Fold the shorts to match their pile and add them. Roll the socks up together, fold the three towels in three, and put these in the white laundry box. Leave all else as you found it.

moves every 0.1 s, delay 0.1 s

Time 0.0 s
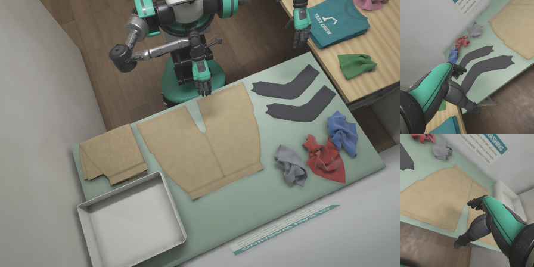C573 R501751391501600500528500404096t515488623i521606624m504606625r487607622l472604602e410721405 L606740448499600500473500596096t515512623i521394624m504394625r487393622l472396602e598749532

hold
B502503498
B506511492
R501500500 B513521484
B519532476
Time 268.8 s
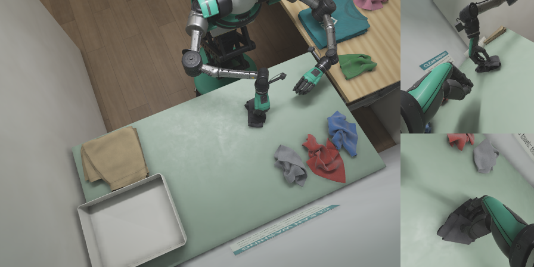C573 R573786376494598520528521406024t514527624i521566625m504566625r487565622l472567609e485740410 L619777394459582461560557557000t513457623i522450626m503449625r488450622l473447609e662762508

R501501498491500497500
R501501497491500497500
R500501499490500497500
R500500500491500497500t500497500i500502500m500503500r500503500l500503500
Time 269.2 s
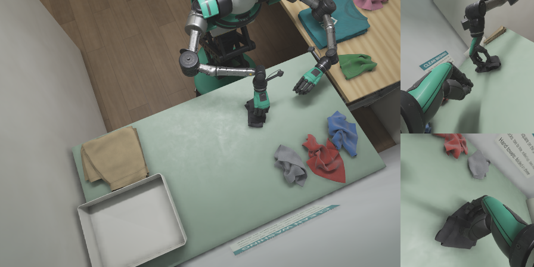C573 R574786374498600506529506404037t515521624i521573625m504573625r487574622l472575609e482741411 L619777394459582461560557557000t513457623i522450626m503449625r488450622l473447609e662762508

R500495500t500493500i500507500m500507500r500507500l501506500e497496500
R500490500500500500500t500492500m500507500
R500486501502500501500l500504500
R499484502502500501500t500498500
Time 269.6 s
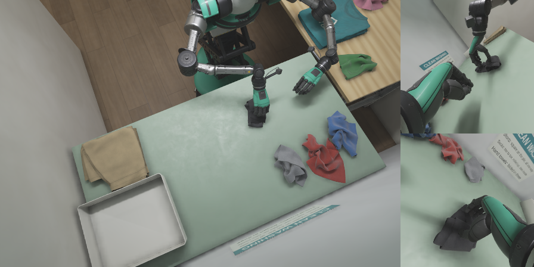C573 R574785374501600498529498404047t515516624i521578625m504578625r487579622l473580609e480740411 L619777394459582461560557557000t513457623i522450626m503449625r488450622l473447609e662762507

R498487504t500495500i500506500m500506500r500506500l500507500
R498491506t500494500i500507500m500507500r500507500l500507500
R498493508499500500500
R497494511l500502500 Lt500499499
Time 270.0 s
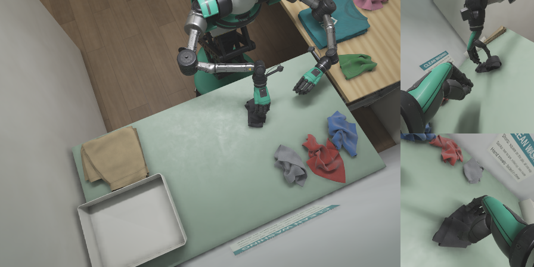C573 R573780375500600500529500404058t515510624i521584625m504583625r487584622l472587609e480739411 L619777394459582461560557557000t513457623i522450626m503449625r488450622l473447609e663762507

R496496513499500500500
R496498513499500500500
R497499509
hold
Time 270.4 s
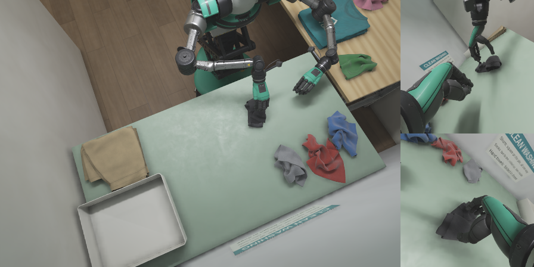C573 R572778380500600498529498404066t515506624i521587625m504587625r487587622l472590609e478738411 L619777394459582461560557557000t513457622i522450625m503449625r488450622l473447609e663762507

hold
hold
R499504503499498499500t500495500i500504500m500505500r501505500l500504499
R499509505498497499500t500490500i500510500m500510500r501510500l500508497
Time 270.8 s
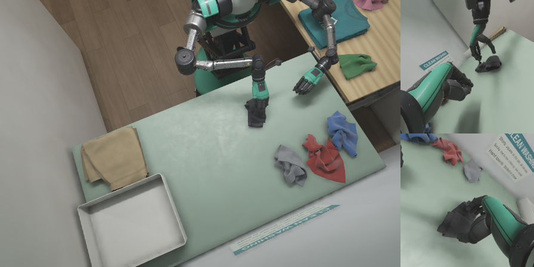C573 R571778381500600498529498404066t515506624i521587625m504587625r487588622l472590609e478738411 L619777394459582461560557557000t513457622i522450625m503449625r488450622l473447609e662762507

R498512505497497499500
R499513504497497499500t500500501i500500501m500499500r500500499l500501500
R500514503496497499500t500499500i500501500m500501500r500501499l500502499e494503502
R500515502496499498500
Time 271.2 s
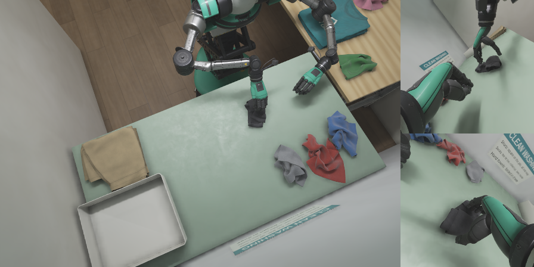C573 R571783382502600494533494406080t515499625i521594626m504594625r488594622l472595607e475741412 L619777394459582461560557557000t513457622i522450625m503449625r488450622l473447609e662762507

R499516501496500498500
R499517501497500499500t500501500i500499500m500499500r500498500l500499500
R500510501497500499500t500506501i500497501m500498500l500498501
R500503501t500503500i500497500r500497500l500502499
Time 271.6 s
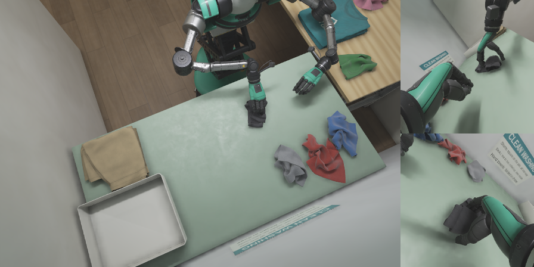C573 R571790382504599489534488407082t515498624i521596625m504596625r488596621l473596606e474743413 L619777394459582461560557557000t513457622i522450625m503449625r488450622l473447609e662762507

Rt500505500i500497500r500495500l500498501
Rt500514500i500493500m500496500r500495500l500494502
R500499500499500500500t500503500i500497500m500495500l500499501
Rt500501500i500496500m500495500r500496500l500497501
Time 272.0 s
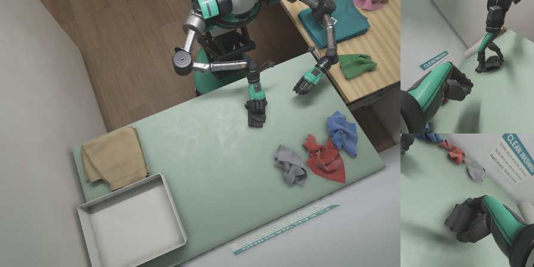C573 R571790383505599487533487407071t515506625i521591626m504594625r488591621l472594607e473743413 L619777394459582461560557557000t513457622i522450625m503449625r488450622l473447609e662762507

R500498500i500497500m500495500l500496502
Rt500513499i500494500m500498500r500496500l500493502
R500498501499500499500t501527497i500488500m500495500
Rt503537491i500482498m500491499r500496500l500495500
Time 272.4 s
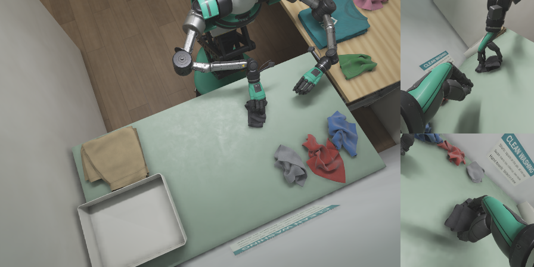C573 R571790382505599486533486407057t515514624i521584626m504588625r488586621l472588609e473743413 L619777394459582461560557557000t513457622i522450625m503449625r488450622l473447609e662762507

R500499501t502529491i500482497m500487498r500492500l500492500
R499498500t501515495m500489499r500490500 Lt500498500
R500498500499500500500t500498502i500497500m500495500r499494500l500495500
R500498500t499485505i500503501m500499501
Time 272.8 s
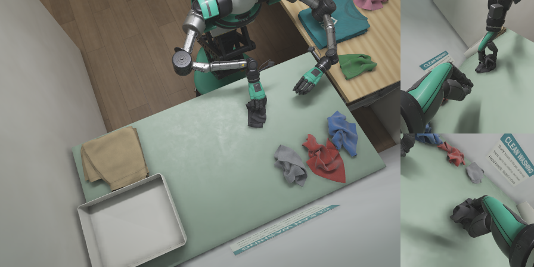C573 R571789382505599486533485407014t517543618i521569624m504574624r488577621l472580609e473743413 L619777394459582461560557557000t513457623i522450625m503449625r488450622l473447609e662762507

Rt498477505i500507501m500502501
R500498500t498481504i500504501m500499501r500498500l500497500
R500498500499500500500l500498500
R500497500t500500501i500498500l500498500
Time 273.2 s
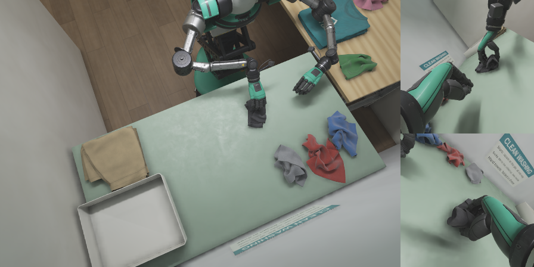C573 R571789382505599485533484407037t515522624i521574625m504575625r487576621l472578609e473743413 L619777394459582461560557557000t513457623i522450625m503449625r488450622l473447609e662762508

R500498501t501506500r500494500l500495500
R500498501499500499500t502519496i500492499m500496499l500494500
R499498501t503530491i500485497m500492498r500495500l500495500
R499498500t503532487i499482495m501490497r500496500l500496500
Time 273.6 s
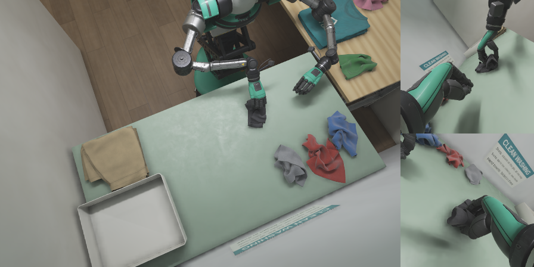C573 R571788383506598483533482407023t516532623i521569625m504571625r487570621l472571609e473743413 L619777394459582461560557557000t513457623i522450625m503449625r488450622l473447609e662762507

R500497500499500500500i499486496m501491498r500495500l500496500
Rt502518492i499486496m500492498r500495500l500496500
R500498501499500500500t503519492i500485496l500496500
R499498501499500499500t503520491i500484495m500492498r500496500l500497500
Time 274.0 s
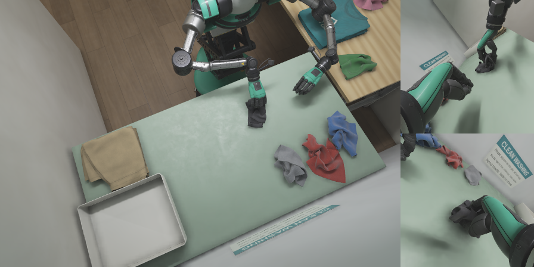C573 R571787382506598482533481408009t516541620i520565624m504565624r487565622l472567609e473743413 L619777394459582461560557557000t513457623i522450625m503449625r488450622l473447609e662762507

R499497500498500499500t503521490i500483495m501491498r500496500l500497500
R500497500t503522490l500497500
R500498501499500500500i499482494m500491497r500497500
R500498501499500500500t502523489i499482494m500490497r500497500l501498500
